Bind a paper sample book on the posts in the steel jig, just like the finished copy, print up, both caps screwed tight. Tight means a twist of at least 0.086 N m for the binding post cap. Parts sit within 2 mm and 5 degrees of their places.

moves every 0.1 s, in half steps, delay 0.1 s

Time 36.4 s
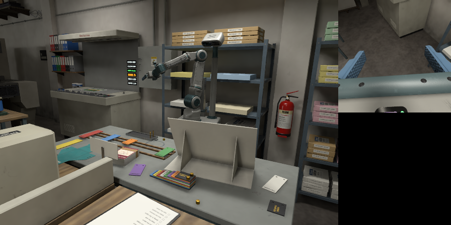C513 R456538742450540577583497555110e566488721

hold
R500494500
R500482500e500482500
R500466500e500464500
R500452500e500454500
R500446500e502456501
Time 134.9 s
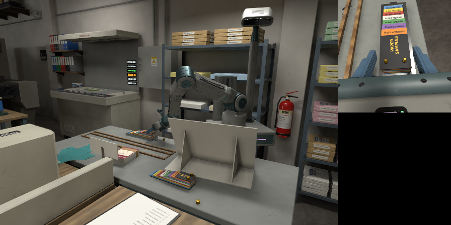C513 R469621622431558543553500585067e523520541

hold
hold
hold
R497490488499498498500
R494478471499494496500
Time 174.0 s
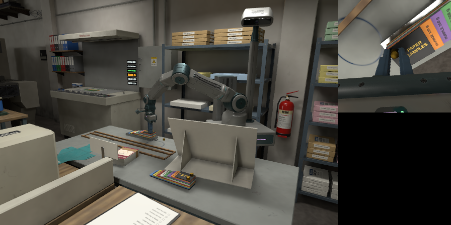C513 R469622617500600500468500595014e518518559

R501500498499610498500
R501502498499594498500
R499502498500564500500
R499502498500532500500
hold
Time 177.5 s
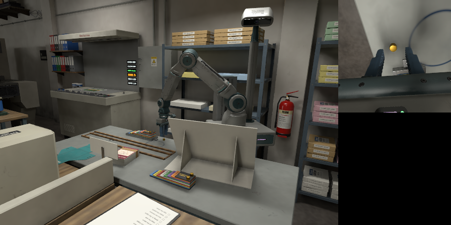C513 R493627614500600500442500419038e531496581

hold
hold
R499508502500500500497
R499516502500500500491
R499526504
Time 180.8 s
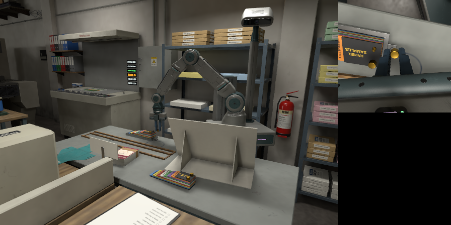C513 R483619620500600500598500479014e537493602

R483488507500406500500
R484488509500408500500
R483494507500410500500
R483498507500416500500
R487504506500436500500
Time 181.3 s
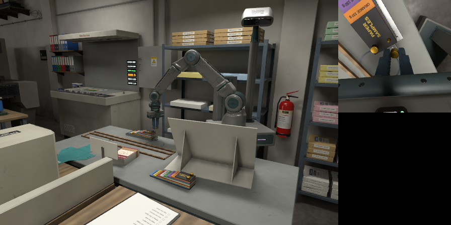C513 R478616622500600500581500558014e539495611

R492506502500458500500
R496506501498478501500
hold
hold
hold
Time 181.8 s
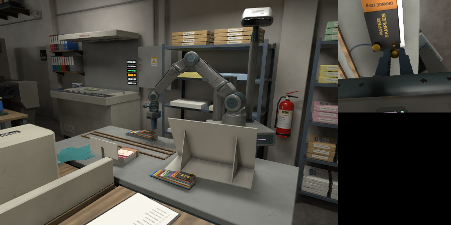C513 R476617623500600500556500583014e539497616

R495502504
R490504507
R490508507
R493510504502500499500
R496510501
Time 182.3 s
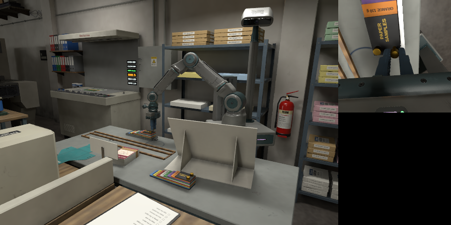C513 R474618624500600499556500583014e538499616

R498510501
R500508500
R500506500
hold
hold
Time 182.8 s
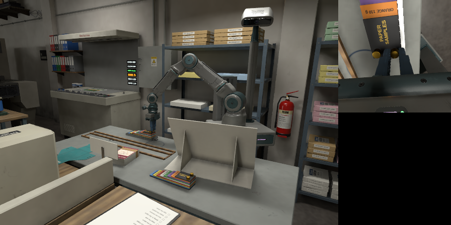C513 R474621624500600500556500583014e537500616

hold
R500500500500544500500
R500500500500590500500
R499500498500614500500
R500498500500616500500
R500498500500614500500
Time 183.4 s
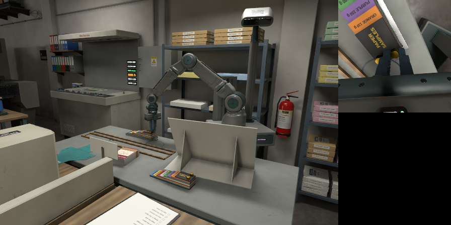C513 R474621624500600500589500545014e535500611

R500498500500614500500
R501498498500614500500
R502498499500616500500
R500498500500616500500
R500498500500614500500
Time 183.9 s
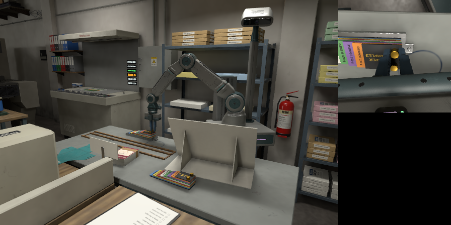C513 R474621624500600500585500447014e531499601

R500498500502614499500
R499498498502614499500
R499498498500614500500
R500500500500616500500
R501500498500616500500
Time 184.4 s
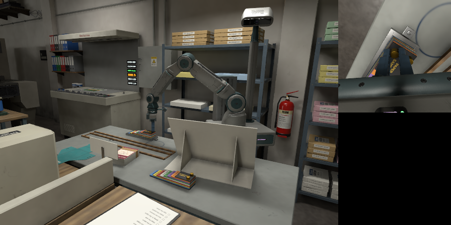C513 R474621624500600500499500400014e528501590

R501498498500614500500
R501498498500614500500
R499498498498614501500
R499500498498614501500
R499500498500614500500
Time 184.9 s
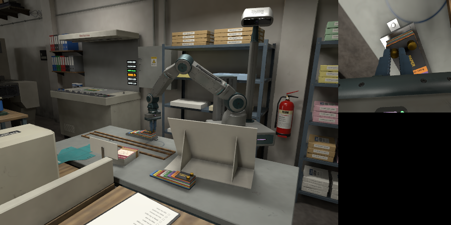C513 R474621624500600500414500450014e524504580

R499500498500616500500
R499500498500616500500
R500500500500614500500
R500500500500614500500
R500500500500616500500
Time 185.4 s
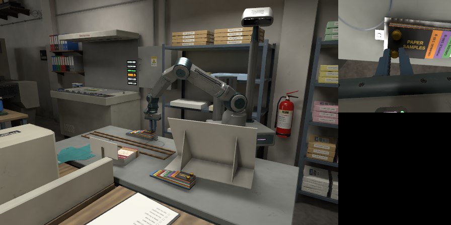C513 R474621624500600500412500548014e521510570

R499500498500616500500
R499500498500614500500
R499500498498614499500
R499500498498616499500
R499500498498612501500
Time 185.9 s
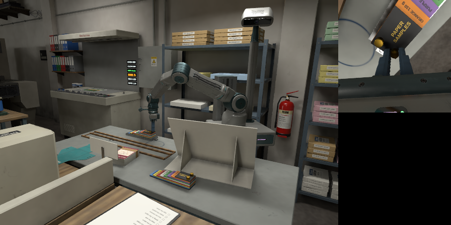C513 R474621624500600501495499600014e518516562

R499500498500598500500
R499500498500580500500e492524481
R499500498500548500500
hold
hold
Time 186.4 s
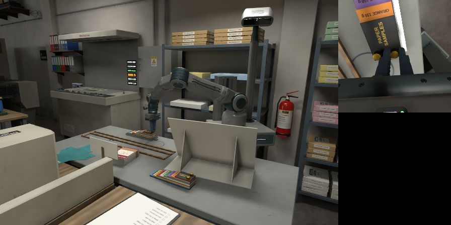C513 R474621624500600501566500575014e517522557

hold
R500500500498500501510
R500500500498500501506
hold
R502500499500498500500
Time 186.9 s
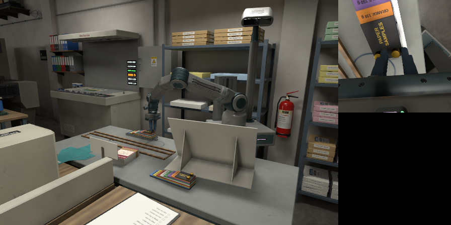C513 R474621624500600500568500574024e516522558

R502500499500474500500
R500500500500432500500
R501500502500400500500
R500500500500388500500
R500498500500388500500
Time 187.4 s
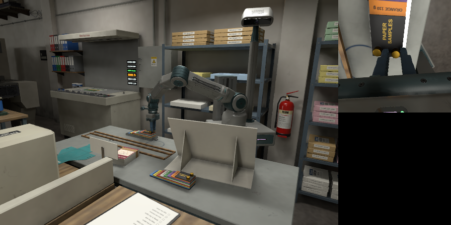C513 R474621624500600500532500595020e517519560

R500498500500388500500
R501500502500386500500e509476524
R500500500501386502500
R502500499500386500500
R502498499500388500500
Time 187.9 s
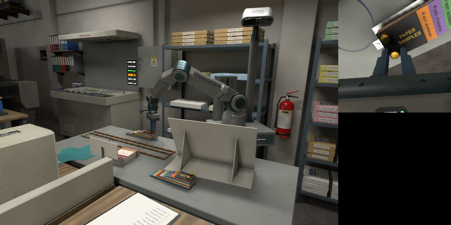C513 R474621624500600500437500578020e519513567

R501500502500388500500
R500500500500386500500
R500498500500386500500
R500498500500388500500
R500500500500388500500
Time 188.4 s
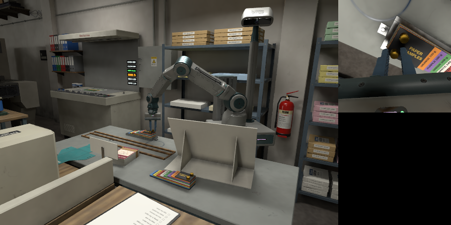C513 R474621624500600500401500488020e523506576

R500500500500386500500
R500500500500386500500
R500500500500388500500
R500500500500388500500
R500498500500386500500
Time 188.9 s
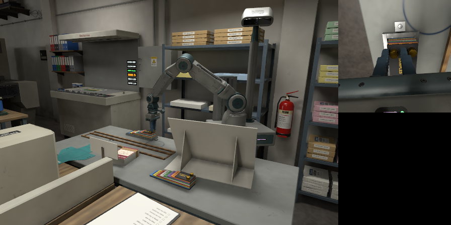C513 R474621624500600500457500410020e526502586

R502498501500386500500
R501500502500388500500
R500500500500388500500
R500500500500388500500
R500500500500388500500
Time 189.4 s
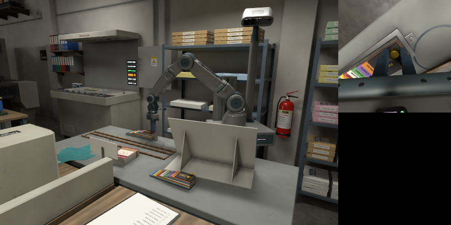C513 R474621624500600500554500416020e530499596

R500500500500388500500
R500500500500386500500
R500500500500386500500
R502500501500388500500
R500500500500388500500
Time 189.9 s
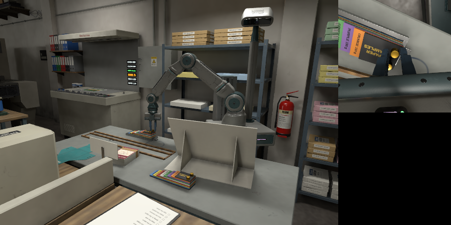C513 R474621624500600500600500501020e533499606

R500500500500388500500
R500500500500388500500
R502500501500396500500
R502500499500410500500
R500500500500438500500
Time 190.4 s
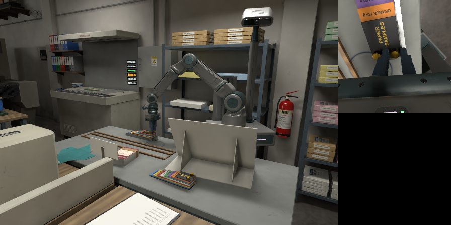C513 R474621624500600500555500584020e537500616

R500500500500470500500
hold
hold
R500500500500500500479
hold
